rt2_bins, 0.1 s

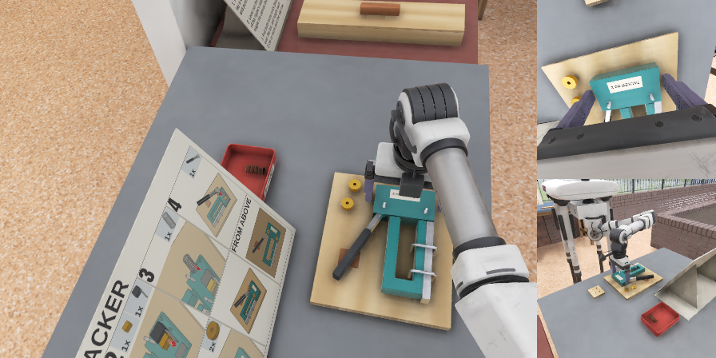R 636 -39 45, 1 0 -100, -99 -10 -1, 110. Base. Camera 639 393 741, 28 -49 -83, -94 -33 -13

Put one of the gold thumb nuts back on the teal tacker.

0 128 128 135 128 128 131 0 128 128 128
